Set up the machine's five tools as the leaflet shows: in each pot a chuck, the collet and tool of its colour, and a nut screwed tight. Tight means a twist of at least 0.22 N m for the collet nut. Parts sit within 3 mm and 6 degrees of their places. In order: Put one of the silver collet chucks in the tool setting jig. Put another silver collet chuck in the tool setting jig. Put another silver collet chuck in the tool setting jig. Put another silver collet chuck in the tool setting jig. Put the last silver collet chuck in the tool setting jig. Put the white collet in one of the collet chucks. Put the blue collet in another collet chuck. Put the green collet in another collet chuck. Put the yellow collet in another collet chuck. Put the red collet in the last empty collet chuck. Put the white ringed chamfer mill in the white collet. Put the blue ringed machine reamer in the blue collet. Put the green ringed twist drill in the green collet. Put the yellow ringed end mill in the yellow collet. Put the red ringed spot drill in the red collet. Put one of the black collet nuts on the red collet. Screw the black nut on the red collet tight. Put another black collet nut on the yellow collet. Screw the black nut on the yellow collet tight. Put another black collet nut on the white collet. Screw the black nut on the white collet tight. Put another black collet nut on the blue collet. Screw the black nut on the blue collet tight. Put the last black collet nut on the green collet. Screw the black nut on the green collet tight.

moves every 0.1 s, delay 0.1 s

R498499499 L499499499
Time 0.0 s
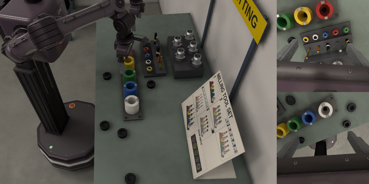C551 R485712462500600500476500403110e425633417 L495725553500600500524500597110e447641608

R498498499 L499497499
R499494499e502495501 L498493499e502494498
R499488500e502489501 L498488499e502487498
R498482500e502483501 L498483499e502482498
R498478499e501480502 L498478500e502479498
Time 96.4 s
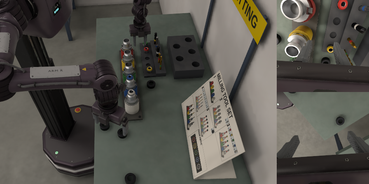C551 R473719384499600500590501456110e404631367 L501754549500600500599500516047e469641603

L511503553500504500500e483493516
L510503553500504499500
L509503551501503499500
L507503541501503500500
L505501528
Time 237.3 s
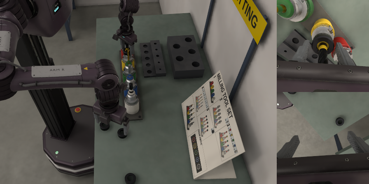C551 R473719384499600500590501456110e405630367 L482756532500600500414500552058e478641592

L499499502500447500500
L499500500500447499500
L499500500500446499500
L499500501500446500500
L499500501500447500500
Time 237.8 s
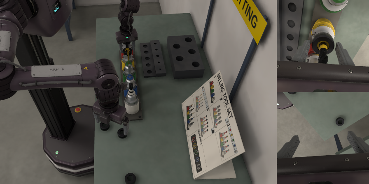C551 R473719384499600500590501456110e405630367 L482756532500600500412500453058e475647595

L499499501500447500500e498505501
L500499501500447499500
L500499500500447499500
L498500500500447500500
L499500501500447500500e498505501
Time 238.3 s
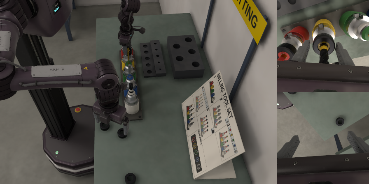C551 R473719384499600500590501456110e405630367 L482756532500600500493500400058e472650597

L499500501500446500500
L499500501500446500500
L499500501500447500500
L499499500500447499500e498505500
L499499501500447500500
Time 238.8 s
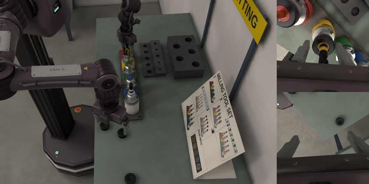C551 R473719384499600500590501456110e405630367 L482756533500600500575500434058e471653598

L499500501500447500500
L499500501500447500500
L499499500500447500500e499504499
L499499500500446500500
L499500500500447500500
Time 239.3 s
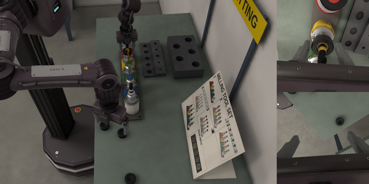C551 R473719384499600500590501456110e405630367 L482756532500600500592500539058e468656599

L499500501500447500500
L499499501500447500500e499503500
L499500501500446500500
L500499500500447499480
L499500500500447500500
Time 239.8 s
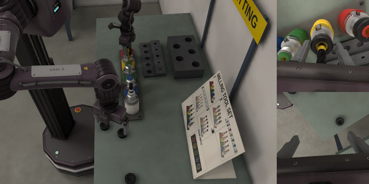C551 R473719384499600500590501456110e405630367 L482756533500600500524500597058e467658599

L499500500500459500500
L499500501500481500500
hold
hold
L499499502500500500500
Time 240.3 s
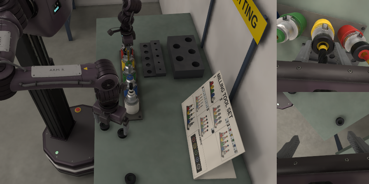C551 R473719384499600500590501456110e405630367 L482756532500600500477500597049e466660599

hold
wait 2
L499499502500522500500
L499499502500544500500e505493500
L499499502500552500500
L499499502500553500500
